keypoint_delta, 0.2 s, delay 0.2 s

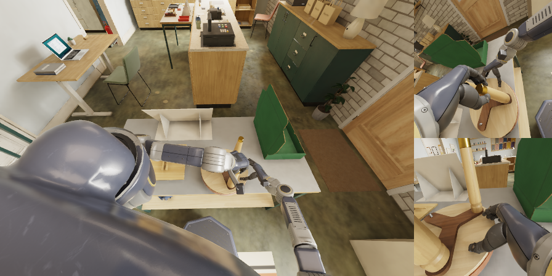R 200 751 304, -67 70 23, 16 -16 97, 84, tips 21 0 125, 21 98 126, 4 98 125, -10 99 121, -28 99 105. L 123 572 226, 0 100 0, -87 0 -50, 19, tips 17 -31 124, 24 -65 125, 6 -66 125, -10 -41 63, -21 -39 57. Base. Head 32 54. Camera 828, -1 82 58, 100 1 0

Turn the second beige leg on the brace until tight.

R498506499500500493500500503t494498500i500500499m500500500r497499501l500500500 L499501502511500524489500476t501472488i498515495m500516493r500500495l500500496 E500500
